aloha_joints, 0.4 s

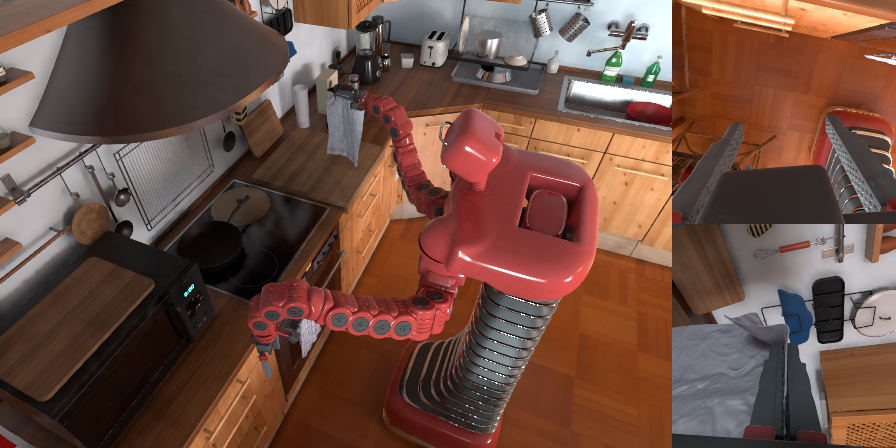R joints 17 25 17 22 33 -26 104, 752 -505 1295, 94 -33 -10, 0 -28 96, 2. L joints 93 37 -29 5 22 -39 -10, 493 557 1020, 1 0 -100, 27 -96 0, 80. Torso joints 608. Camera 12 1071 2206, 32 -64 -69, -91 -42 -3
[1.625, 0.654, -0.508, 0.080, 0.381, -0.688, -0.178, 1.00, 0.295, 0.432, 0.302, 0.377, 0.569, -0.448, 1.820, 0.03, 0.608]

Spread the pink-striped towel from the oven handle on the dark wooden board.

[1.625, 0.654, -0.508, 0.080, 0.381, -0.688, -0.179, 1.00, 0.450, 0.467, 0.246, 0.278, 0.681, -0.358, 1.412, 0.00, 0.608]
